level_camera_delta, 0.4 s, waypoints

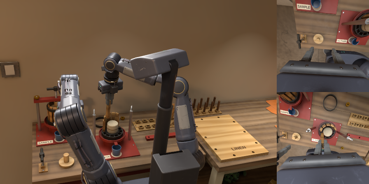R -92 715 1250, -5 99 10, 83 -1 55, 7. L -252 777 1116, 0 100 0, 96 0 30, 62. Base. Camera 988, 3 46 89, 100 -7 0

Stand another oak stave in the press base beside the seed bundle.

R488574495500502500493 L500500501 B500500500
